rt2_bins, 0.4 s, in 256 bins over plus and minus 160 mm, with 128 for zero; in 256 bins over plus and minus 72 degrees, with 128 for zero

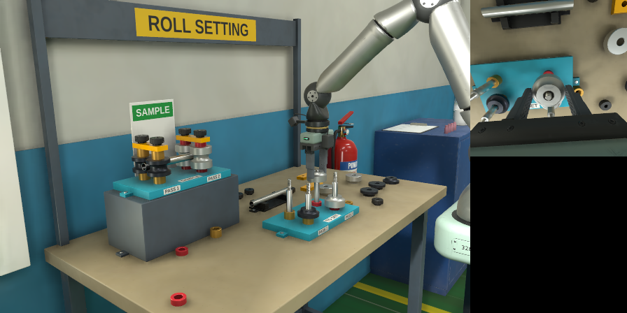R 97 -440 972, 0 0 -100, -100 0 0, 57. Base. Camera 1135 193 1272, -72 -66 -20, -67 74 -3

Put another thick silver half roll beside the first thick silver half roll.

0 128 128 88 128 128 128 147 128 128 128
